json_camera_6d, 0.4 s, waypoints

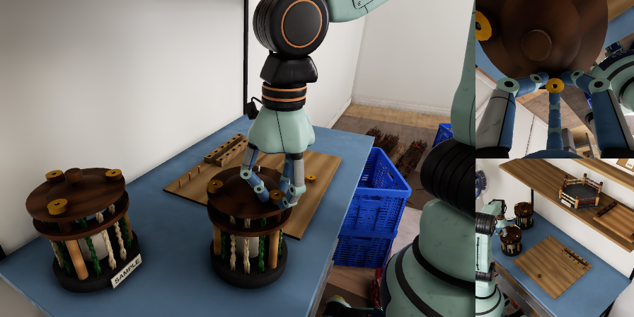R 63 58 464, 1 88 47, 100 3 -6, 21, tips 0 -18 146, 16 9 146, -16 9 146. Base. Camera 1258, 0 -88 -47
{"arm": {"position": [0.063, 0.058, 0.464], "rotation": [0.066, -0.465, 0.883, 0.998, 0.025, -0.062], "gripper": 0.021, "thumb": [0.000, -0.018, 0.146], "index": [0.016, 0.009, 0.146], "middle": [-0.016, 0.009, 0.146]}, "base": [0.000, 0.000, 0.000]}

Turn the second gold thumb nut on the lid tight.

{"arm": {"position": [0.064, 0.058, 0.464], "rotation": [0.271, -0.449, 0.851, 0.963, 0.122, -0.242], "gripper": 0.006, "thumb": [0.000, 0.004, 0.135], "index": [-0.009, -0.005, 0.130], "middle": [0.010, -0.005, 0.130]}, "base": [0.000, 0.000, -0.001]}
